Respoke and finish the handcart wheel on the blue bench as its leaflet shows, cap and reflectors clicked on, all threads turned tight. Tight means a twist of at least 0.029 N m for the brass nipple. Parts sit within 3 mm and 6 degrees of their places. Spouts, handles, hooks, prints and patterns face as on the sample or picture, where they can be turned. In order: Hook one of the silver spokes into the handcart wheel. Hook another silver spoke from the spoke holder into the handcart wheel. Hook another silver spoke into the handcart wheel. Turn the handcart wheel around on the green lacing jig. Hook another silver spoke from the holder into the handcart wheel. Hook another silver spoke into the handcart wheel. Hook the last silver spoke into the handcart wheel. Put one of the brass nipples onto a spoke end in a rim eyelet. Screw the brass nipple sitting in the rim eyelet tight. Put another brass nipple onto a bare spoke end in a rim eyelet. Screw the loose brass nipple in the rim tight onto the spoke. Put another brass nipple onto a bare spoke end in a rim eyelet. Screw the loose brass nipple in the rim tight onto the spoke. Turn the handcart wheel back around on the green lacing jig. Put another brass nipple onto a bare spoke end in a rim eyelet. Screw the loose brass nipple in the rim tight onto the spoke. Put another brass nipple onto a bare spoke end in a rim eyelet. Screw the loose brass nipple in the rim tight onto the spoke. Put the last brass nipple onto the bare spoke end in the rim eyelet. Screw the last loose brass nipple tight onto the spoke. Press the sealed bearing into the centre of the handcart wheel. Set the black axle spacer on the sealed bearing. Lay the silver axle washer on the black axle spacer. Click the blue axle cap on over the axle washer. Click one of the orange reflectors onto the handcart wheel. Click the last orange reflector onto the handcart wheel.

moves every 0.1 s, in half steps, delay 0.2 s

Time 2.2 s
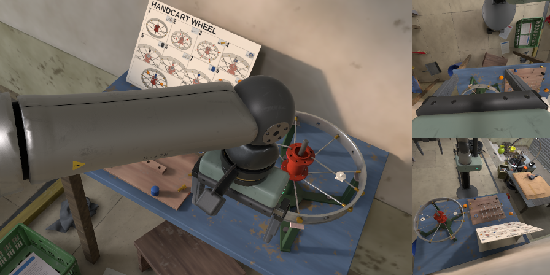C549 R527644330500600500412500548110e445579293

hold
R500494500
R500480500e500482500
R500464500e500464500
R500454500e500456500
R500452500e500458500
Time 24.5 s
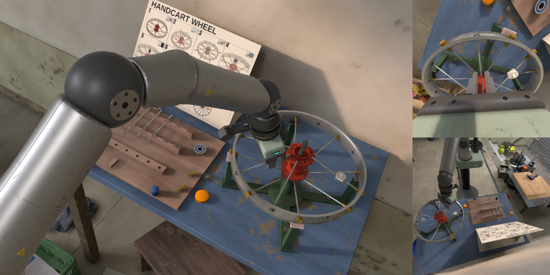C549 R560698402527596508472499596014e480599349

R471474513497494503500
R452476528495488503500
R432482542493480505500
R416496555491474508500
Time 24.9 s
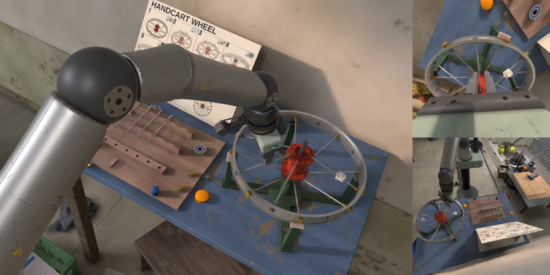C549 R556694403526596508470500595014e478596348

R408510565490470510500
R406522570490470510500
R406530573491468508500
R408534572492468509500
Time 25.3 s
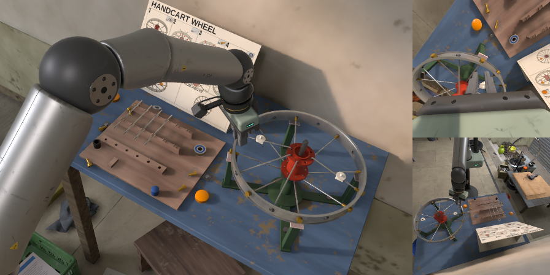C549 R539692415519598506453504588014e472596352

R408538572492470509500
R410542571492470509500
R410546571494470511500
R415550570497470510500
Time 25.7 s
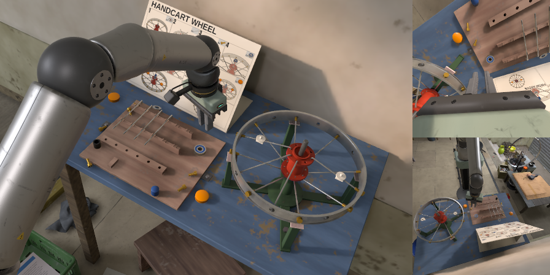C549 R519700431512599503433505574014e468603360

R418554565497472510500
R430556557496478507500
R446552544498482506500
R463540529499488504500
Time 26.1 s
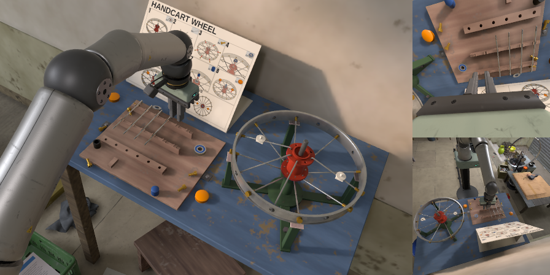C549 R500711447503600501417502556014e465616370

R480528518500494503500
R491514508
hold
hold
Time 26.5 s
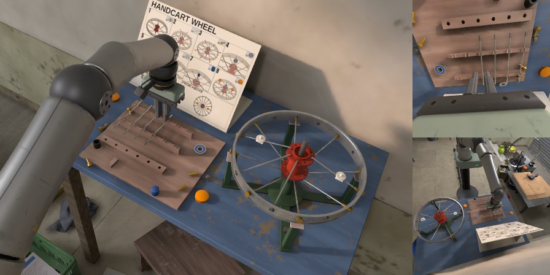C549 R491720454500600500412500548014e463627375

R500500500
R500502500
R500510500
R500518500
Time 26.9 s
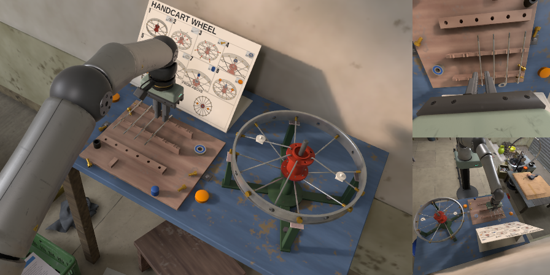C549 R491721455500600500412500548014e463628375

R500528500
R500532500
R500530500
R502522501
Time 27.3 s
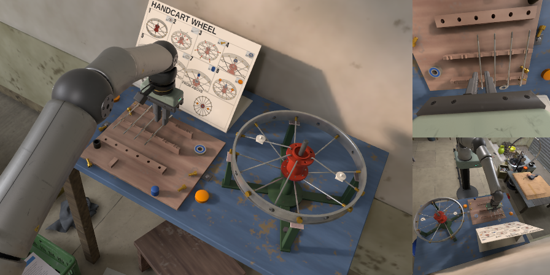C549 R491725454500600500412500548014e463630376

R500514500
R500510500
R500506500
hold
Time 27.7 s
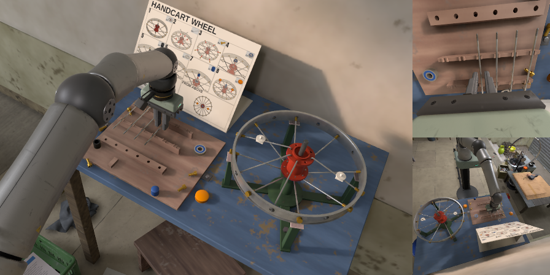C549 R491730455500600500412500548014e464633377

hold
R500500500500500500486
hold
hold
hold
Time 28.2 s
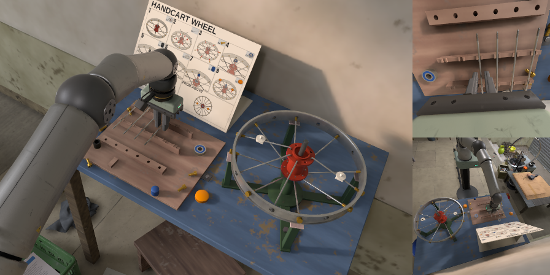C549 R491730455500600500412500548012e464634377

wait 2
R500494500
R501486498
R506470492
R514458486503496500500
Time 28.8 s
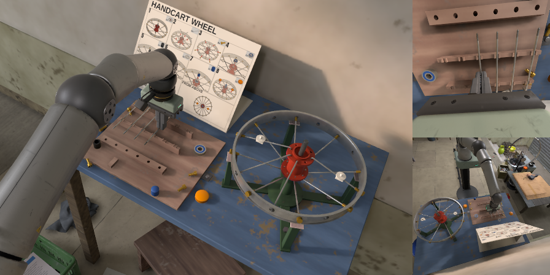C549 R491730455500600500412500548001e464633377

R530444476504492501500
R543438463506488502500
R559436450509484502500
R571436442512482502500
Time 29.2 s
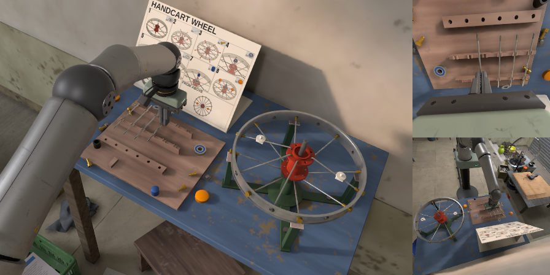C549 R494721451500600502411499545001e466624373

R578440437512480502500
R580446434512478502500
R580448434512478502500
R583450433512478502500
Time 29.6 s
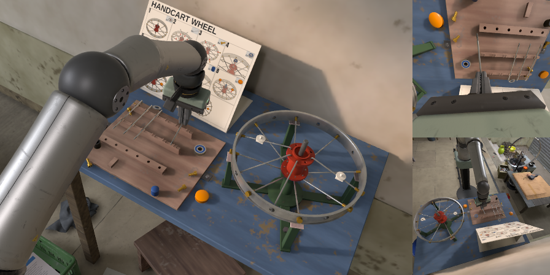C549 R509707439498599510406495532001e475608360

R584454435510478500500
R586456433511480499500
R586458433513480500500
R587460434513478500500
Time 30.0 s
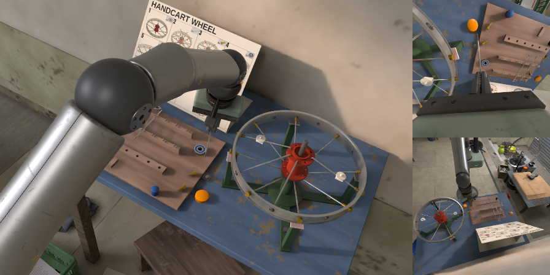C549 R527696424495598518401492515001e485599345

R589464436513478497500
R592468435513478497500
R595472438514478499500
R595480441515480497500
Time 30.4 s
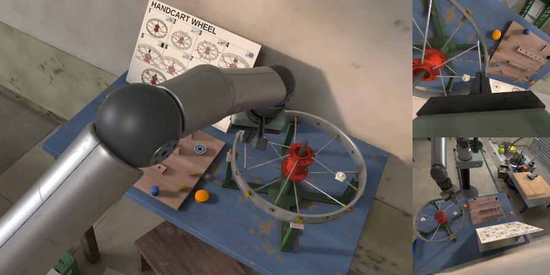C549 R546687409493596527400493498001e494597331

R596490446514480496500
R595504456514482496500
R585524472510486498500
R566538482507490498500
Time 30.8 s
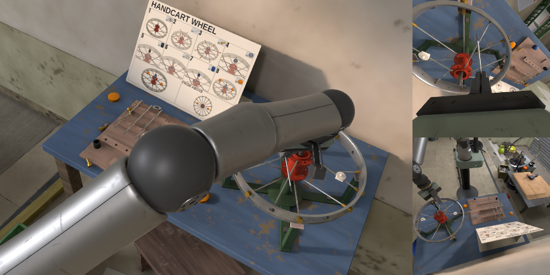C549 R567682395490593535402496481001e505602320

R543542494504494498500
R526540500
R510530503501500498500
R502518501
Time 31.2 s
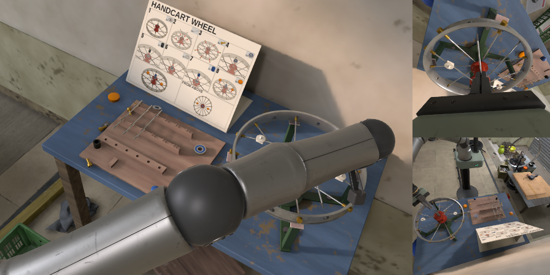C549 R582689390488591540404499473001e515617318

R500508497
R500502500
hold
hold
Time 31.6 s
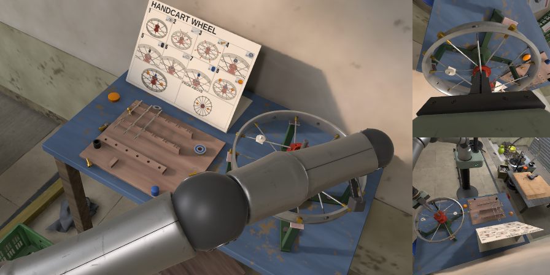C549 R583694390488591540404500473001e516620319

R501500498
R502502494498498499500
R504506493496498499500
R504506493496500499500
R502506494496500499500
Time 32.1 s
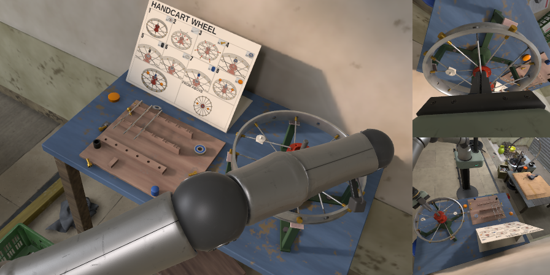C549 R584694390489591540404500472001e516620319

R501506496494500498500
R500510497491500498500
R501510498490500497500
R500510500488500495500
